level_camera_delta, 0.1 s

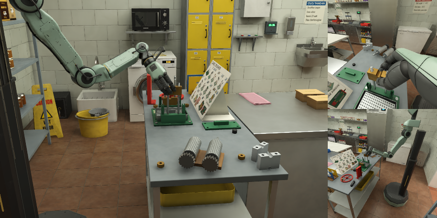R 40 407 1465, 56 83 4, 10 -2 -99, 18, tips 20 37 149, 27 74 150, 5 74 150, -16 74 145. Base. Camera 1460, 0 33 94, 100 0 0

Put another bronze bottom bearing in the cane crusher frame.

R499520500501501501485t501525491i499483494m501492497r500497499 B500500500
